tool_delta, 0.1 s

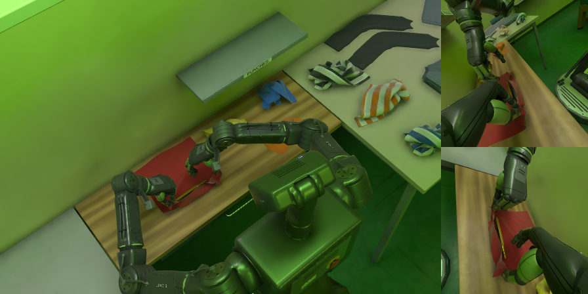R -129 1540 920, 16 99 -3, -98 16 12, 58, tips 15 11 125, 24 85 126, 6 84 126, -10 40 66, -21 39 59. L -248 1563 820, 9 99 -10, -79 1 -61, 0, tips 15 -41 125, 16 -54 126, 6 -45 63, -10 -43 56, -22 -42 51. Base. Camera 2433, -4 83 55, 100 5 0

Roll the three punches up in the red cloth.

R504505501501502508480t500510500i500489500m500488500r500500500l500500500 L500500500t505466482i508535480m500501501r500500500l501500500 B500500500
